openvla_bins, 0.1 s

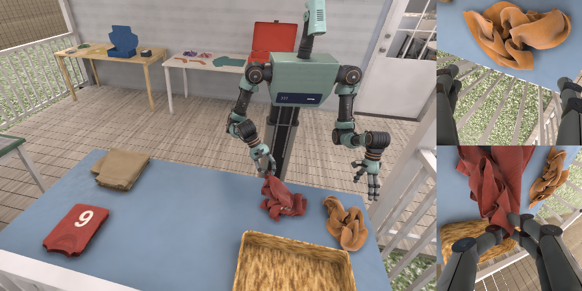R 243 124 1085, 50 85 14, 86 -49 -13, 0, tips 0 -7 146, 12 4 147, -12 3 147. L 660 194 1060, -2 94 35, 5 -35 94, 126, tips 0 75 145, 12 -74 146, -12 -74 147. Base. Camera 1761, 1 -81 -59

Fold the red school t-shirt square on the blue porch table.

125 124 121 131 141 130 0 128 128 128 128 128 128 128 128 128 128 128 128 128 128 128 255 128 128 128 128 128 128 128 128 128 128 128 128
